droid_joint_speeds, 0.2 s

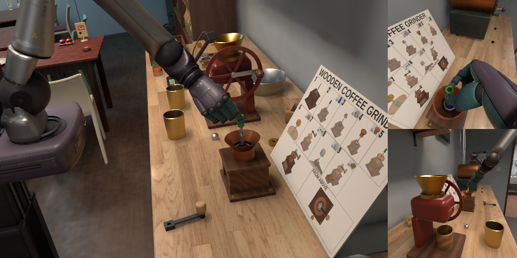R joints -4 26 3 118 89 -39 1, 560 -59 1117, 58 6 -81, 10 -100 0, 3, tips 15 34 124, 16 61 126, 7 45 63, -10 43 56, -21 40 52. Torso joints 834. Base. Camera 388 -912 1555, 6 88 -47, 98 -13 -12

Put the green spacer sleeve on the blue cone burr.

[0.00, 0.02, 0.00, -0.01, -0.02, 0.00, 0.02, 1.00, 0.000, 0.000, 0.000, 0.000, 0.000, 0.000, 0.000, 0.000, 0.000, 0.000, 0.000, 0.000, 0.000, 0.000, 0.000, 0.000, 0.000, 0.000, 0.00]
